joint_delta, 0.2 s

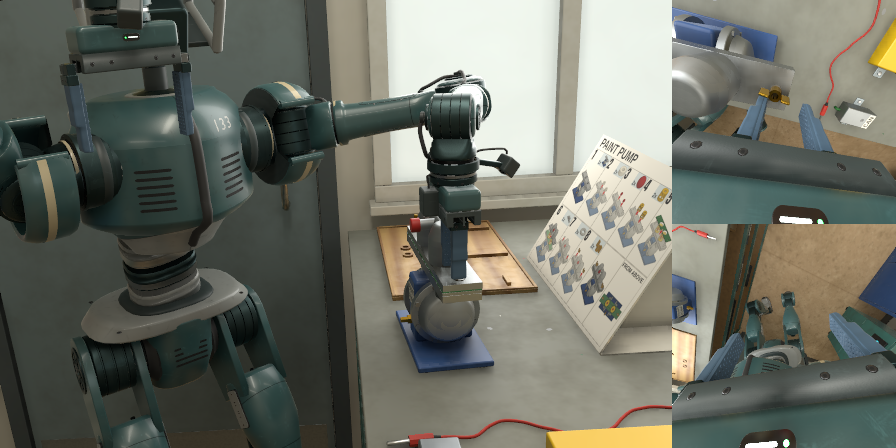R joints 155 37 -111 103 -37 100 -119, 319 -149 425, 0 0 -100, 0 -100 0, 110. L joints 101 51 -92 104 -82 94 111, 453 230 193, 0 0 -100, 85 -53 0, 42. Torso joints 410. Base. Camera 1087 -430 558, -77 56 -31, 60 80 -6

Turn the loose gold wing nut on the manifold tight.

L499509499493497504485501 B500500500
